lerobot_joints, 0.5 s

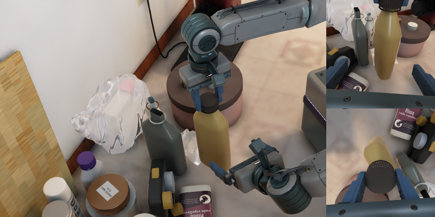R joints 14 -7 81 -7 -96 85, 551 -180 316, 0 0 -100, 99 10 0, 48. L joints 15 -9 48 -116 65 -110, 540 -47 247, 16 -89 -42, -99 -17 -2, 110. Torso joints 401. Camera 783 556 1110, -11 -69 -72, -94 30 -15
{"right_j1.pos": 14.2, "right_j2.pos": -7.1, "right_j3.pos": 81.2, "right_j4.pos": -6.8, "right_j5.pos": -95.5, "right_j6.pos": 85.3, "right_grip.pos": 44, "left_j1.pos": 15.0, "left_j2.pos": -8.8, "left_j3.pos": 48.0, "left_j4.pos": -116.2, "left_j5.pos": 64.8, "left_j6.pos": -110.3, "left_grip.pos": 100, "t1.pos": 401.2}

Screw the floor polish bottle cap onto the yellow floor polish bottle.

{"right_j1.pos": 15.0, "right_j2.pos": -10.5, "right_j3.pos": 82.1, "right_j4.pos": -5.6, "right_j5.pos": -97.6, "right_j6.pos": 105.2, "right_grip.pos": 35, "left_j1.pos": 23.6, "left_j2.pos": -12.3, "left_j3.pos": 27.6, "left_j4.pos": -112.1, "left_j5.pos": 56.4, "left_j6.pos": -119.7, "left_grip.pos": 100, "t1.pos": 401.5}
